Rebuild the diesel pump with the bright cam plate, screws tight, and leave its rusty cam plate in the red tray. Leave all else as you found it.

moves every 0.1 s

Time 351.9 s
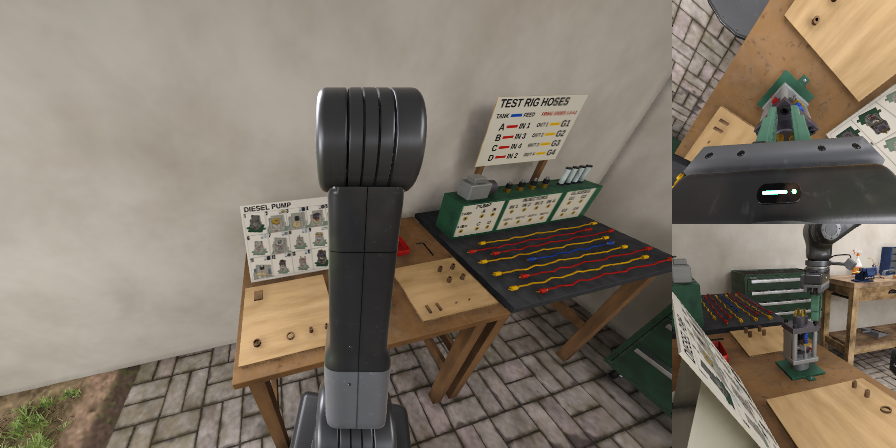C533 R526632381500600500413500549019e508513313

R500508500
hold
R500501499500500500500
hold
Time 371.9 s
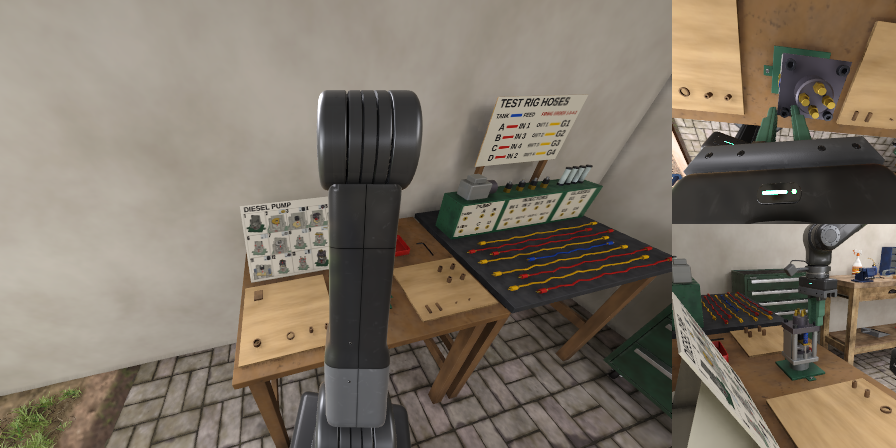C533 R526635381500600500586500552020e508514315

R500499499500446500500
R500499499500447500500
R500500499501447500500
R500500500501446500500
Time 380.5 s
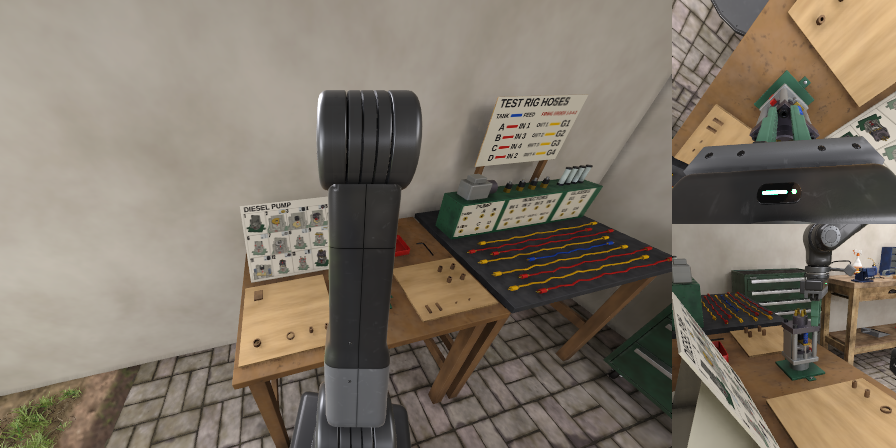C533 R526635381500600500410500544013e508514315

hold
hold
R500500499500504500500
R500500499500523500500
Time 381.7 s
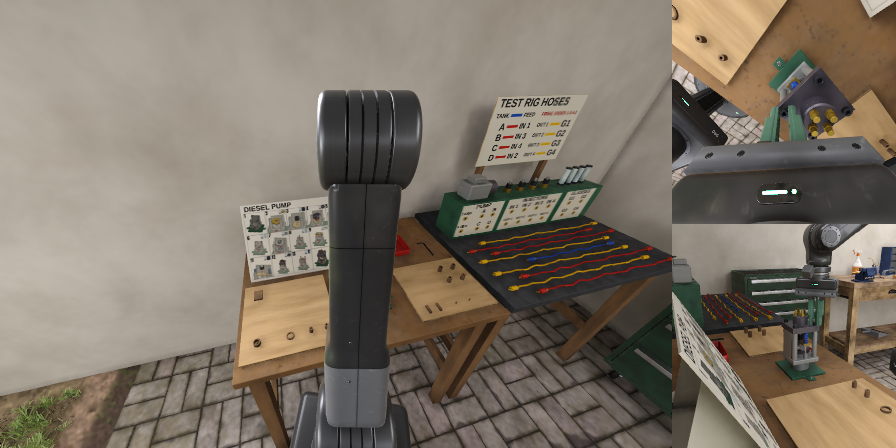C533 R526636381500600501555499583012e508514315

R500500498499553500500
R500500498499553500500
R500500498500554500500
R500500498500554501500
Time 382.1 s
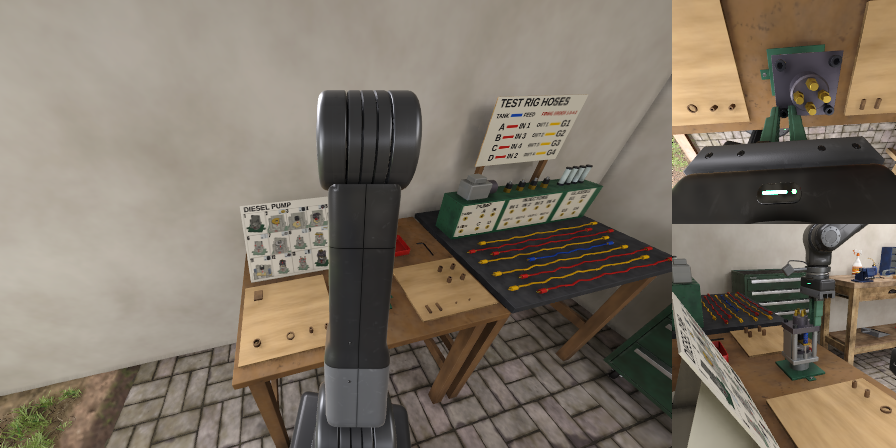C533 R526636381500600501599500516012e508514315

R500500498500554501500
R500500498500554500500
R500500498499554500500
R500500498499554500500
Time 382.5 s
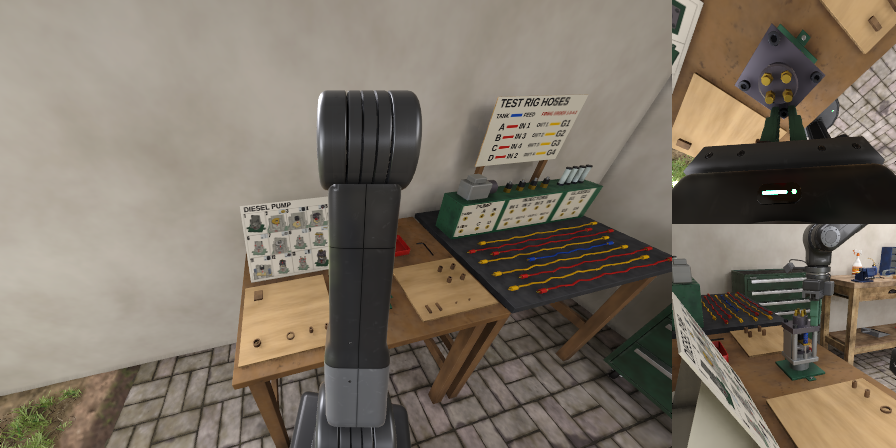C533 R526636381500600500578500437012e508514315

R500500498500554500500
R500500498500553500500
R500500498500553500500
R500500499500554500500
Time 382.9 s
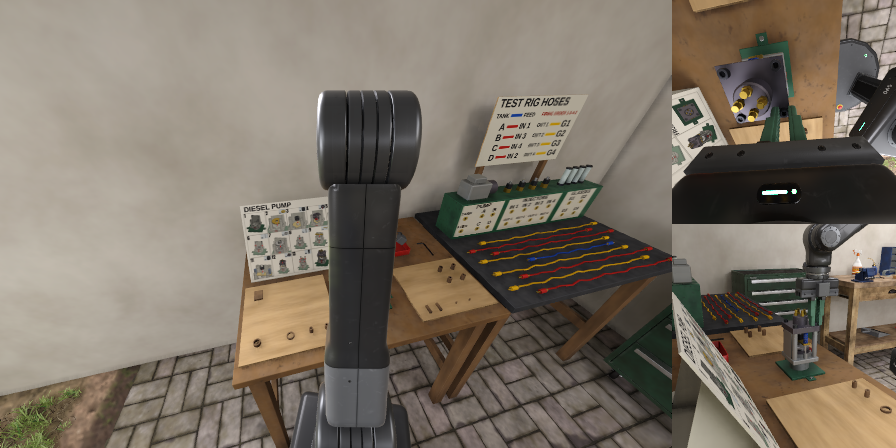C533 R526636381500600500507500400012e508514315

R500500499500555500500
R500500498500555500500
R500500498500554500500
R500500498500554500500
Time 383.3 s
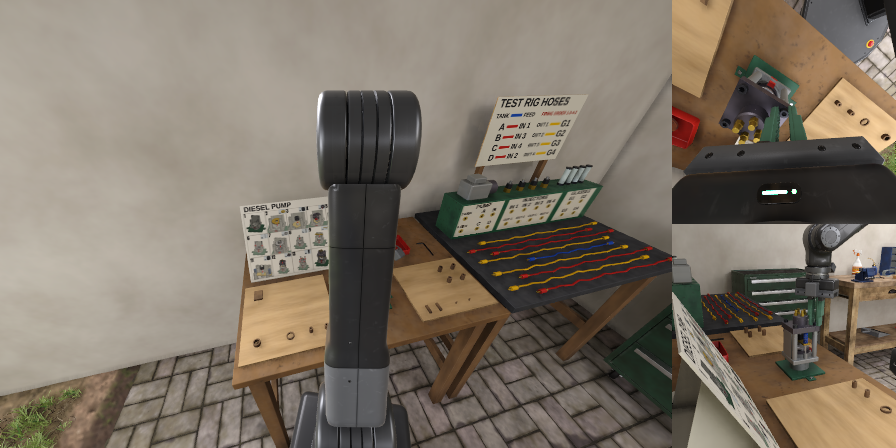C533 R526636381500600500431500428013e508514315

R500500498500550501500
R500500499500531500500
R500499499500511500500
hold
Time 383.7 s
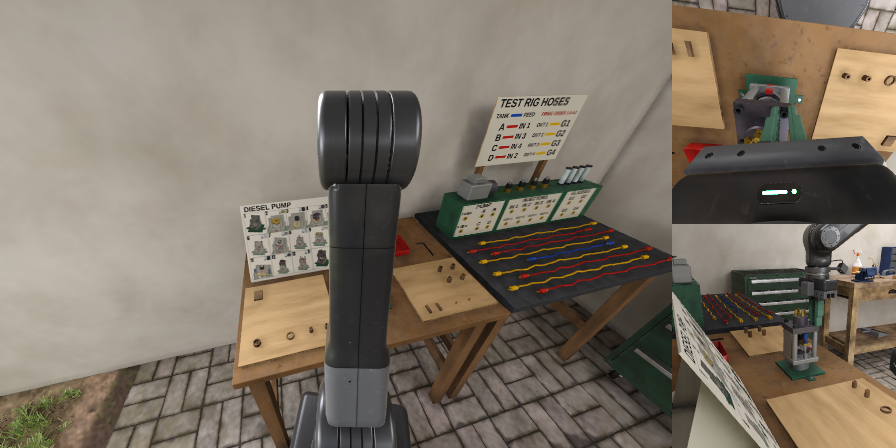C533 R526636381500600500409500458012e508514315

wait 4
R499498500
hold
hold
R500498500500500500514
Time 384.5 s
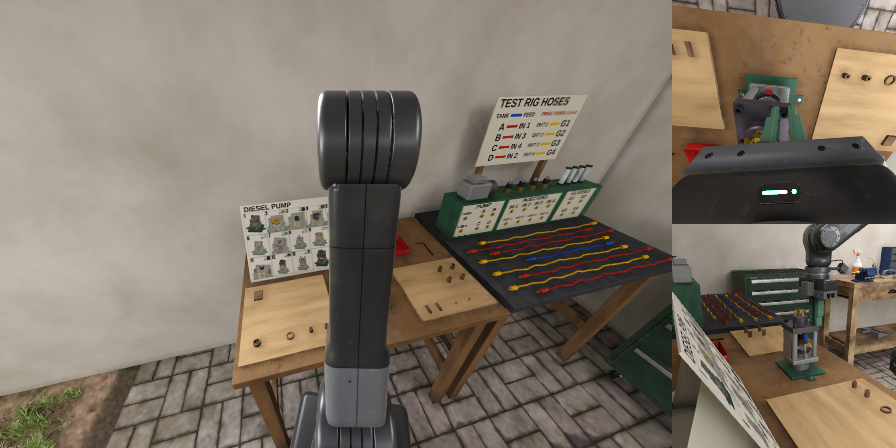C534 R525641378500600500409500458012e508520312

R500498500500500500508
hold
hold
hold
hold
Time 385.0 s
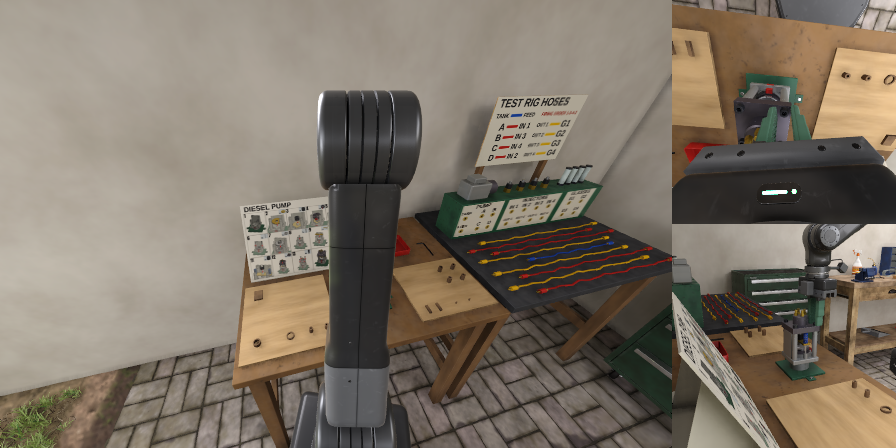C533 R526635381500600500409500458020e508514315

R499499499500497500500
R500497499500492500500
R500494499500483500500
R500490499500471500500
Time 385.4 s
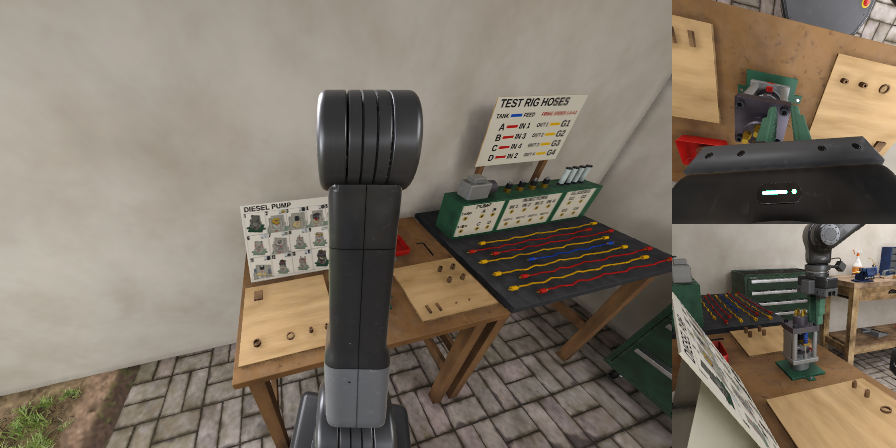C533 R526634381500600500416500446020e508514314

R500487499500461500500
R500485499500454500500
R500484499500451500500
R500484500500450500500
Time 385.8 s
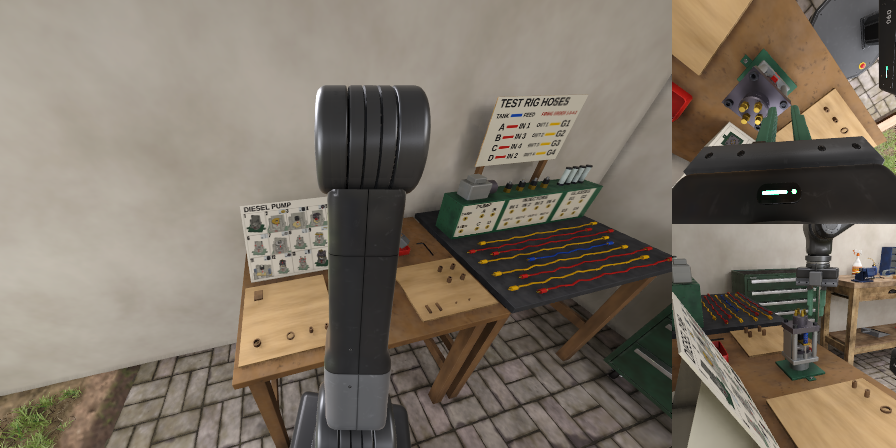C533 R526628381500600500468500405020e508512310

R501485500500450500512
R503486499500450500500
R506486499500450500534
R508486500500450500500
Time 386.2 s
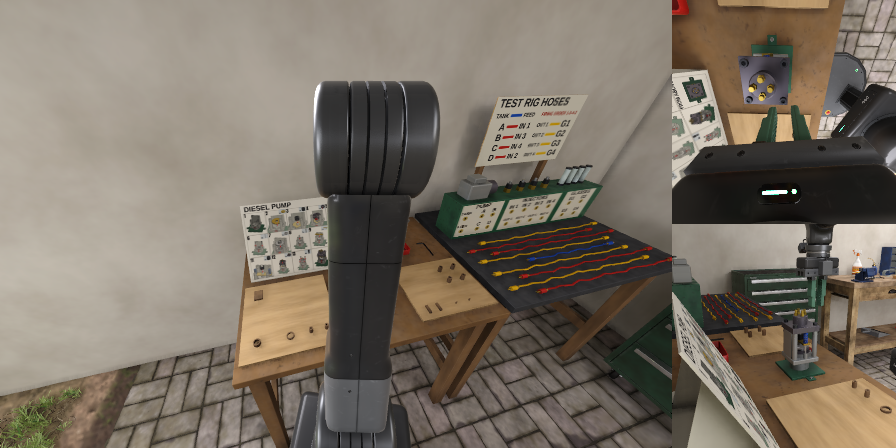C533 R527622381500600500535500406020e509512306

R509487500500450500540
R508487499500450500534
R508487499500451500535
R508487500500453500500
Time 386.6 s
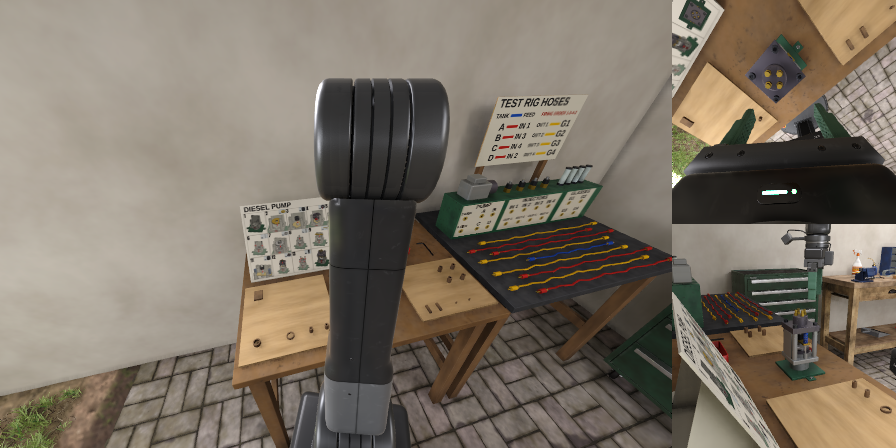C533 R531615381500600500594501465095e509511303

R507489500500459499511
R506492499500467499500
R505494500500476500504
R503496500500484500500
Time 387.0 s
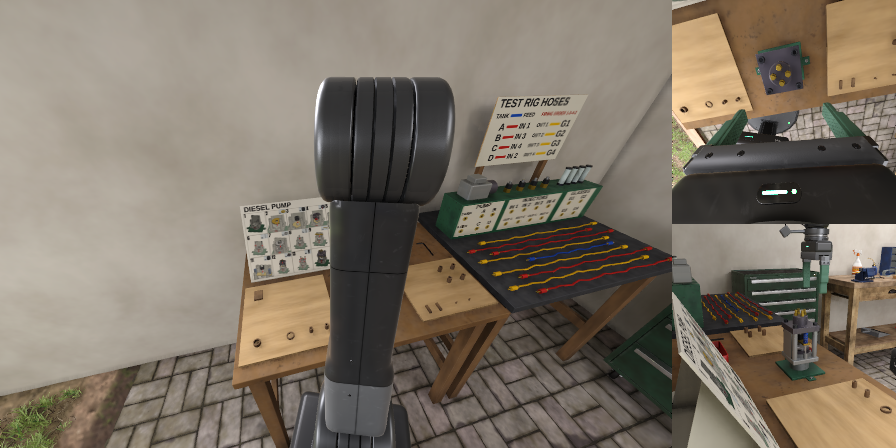C533 R534612381500600500599500517110e510511302

R501498499500492500500
R500499499500497500500
hold
hold
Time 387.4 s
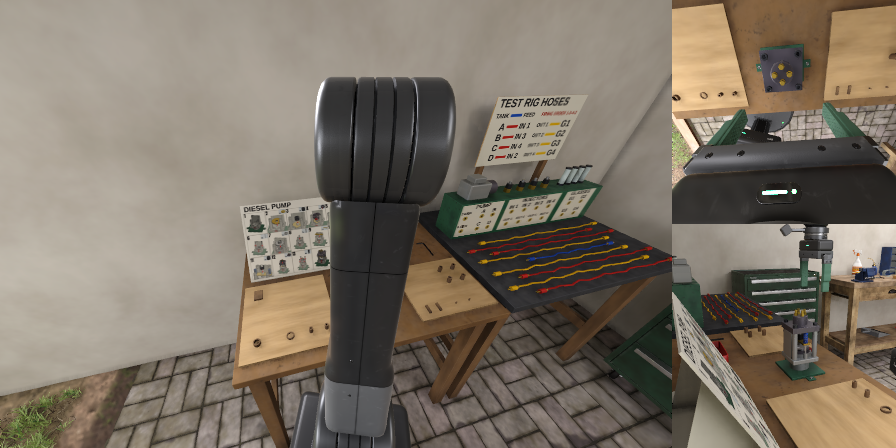C533 R534611381500600500597500525110e510511302

hold
hold
hold
hold
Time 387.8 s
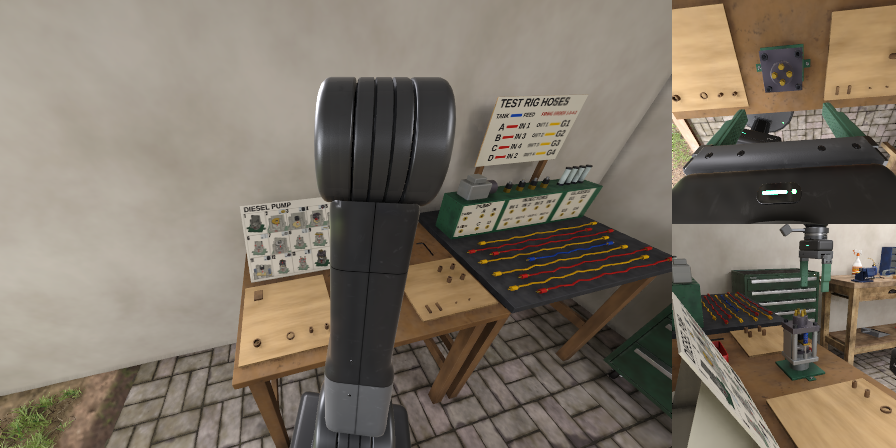C533 R534611381500600500597500524110e510511302

hold
hold
hold
hold
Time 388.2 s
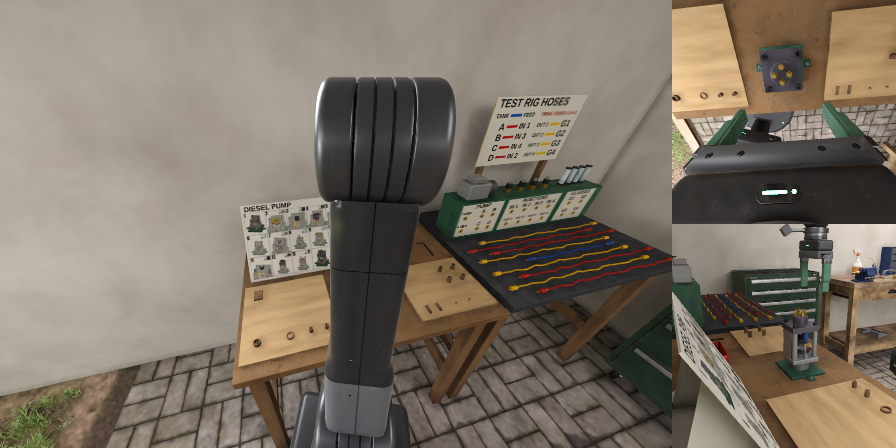C533 R534611381500600500597500524110e510511302

done
